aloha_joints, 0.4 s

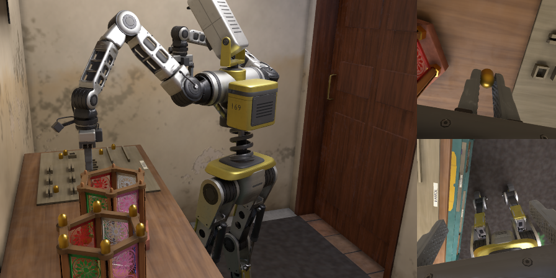R joints 113 13 -80 99 114 -101 89, 341 9 331, 0 0 -100, 0 -100 0, 110. L joints 153 32 94 110 38 43 -53, 83 588 167, 1 -1 -100, 89 -46 1, 17. Torso joints 469. Base. Camera -1016 1147 633, 68 -67 -30, -69 -72 3
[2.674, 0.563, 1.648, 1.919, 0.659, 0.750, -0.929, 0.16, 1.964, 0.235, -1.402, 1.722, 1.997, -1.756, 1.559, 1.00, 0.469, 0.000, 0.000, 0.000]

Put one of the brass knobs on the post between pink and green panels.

[2.672, 0.647, 1.317, 1.769, 0.744, 1.009, -1.189, 0.00, 1.965, 0.235, -1.402, 1.723, 1.997, -1.756, 1.561, 1.00, 0.469, 0.000, 0.000, 0.000]
